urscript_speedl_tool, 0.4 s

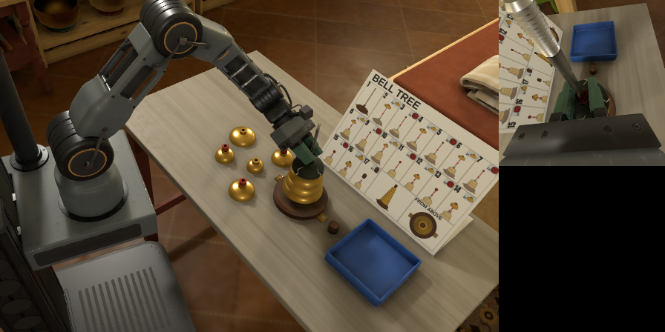R 220 819 786, 66 51 -56, -65 0 -76, 21. Base. Camera 1734, 6 74 67, 100 -8 0

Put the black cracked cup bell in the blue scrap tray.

speedl(in_tool([0.108, 0.001, -0.066, 0.00, 0.00, 0.00]), a=5)
rq_move(222)
set_base([0.000, 0.000, 0.000])
